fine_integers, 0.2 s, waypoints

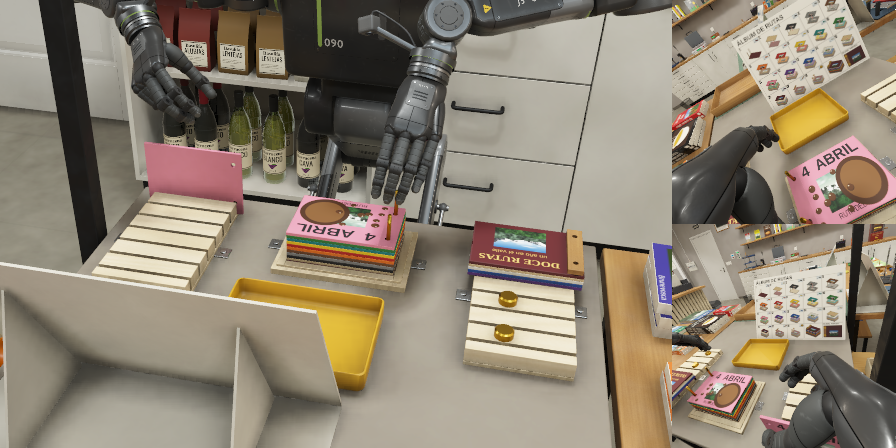R 438 -170 985, -2 75 -67, 100 2 -1, 62, tips 15 10 124, 23 87 125, 6 87 125, -10 40 66, -21 39 60. L 501 138 944, 1 -18 -98, -100 -2 -1, 96, tips 15 25 116, 21 -117 117, 4 -118 119, -12 -118 115, -29 -115 94. Camera 1547 304 1531, -82 -19 -54, -24 97 2
43753,-17038,98464,-17041,-17341,-7569,6204,1528,1010,12449,2325,8733,12543,627,8696,12490,-997,4014,6597,-2146,3930,5957,50086,13824,94430,21535,-21067,2040,9600,1491,2532,11567,2102,-11734,11736,383,-11808,11856,-1242,-11816,11498,-2853,-11502,9428

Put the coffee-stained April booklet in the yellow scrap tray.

43390,-22122,98061,-16329,-16633,-8338,5203,1528,1510,12449,2325,7833,12543,627,7896,12490,-998,4013,6544,-2061,3928,6003,50179,9235,93003,22232,-21779,825,9600,1491,2232,11767,2104,-11530,11837,382,-11641,11958,-1274,-11632,11630,-2853,-11302,9528
